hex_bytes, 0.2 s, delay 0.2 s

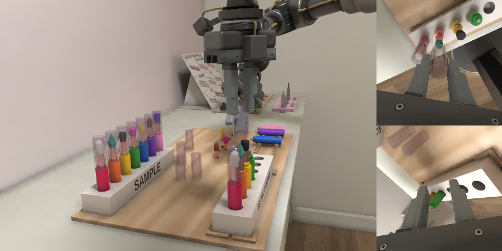R 106 191 783, -31 73 -61, 67 62 41, 28. L 83 104 548, 0 100 0, 87 0 50, 23. Base. Camera 315, -1 24 97, 100 4 0

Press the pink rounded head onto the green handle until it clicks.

98F8CD7666F07FF975BED800800800800800800D29800800800
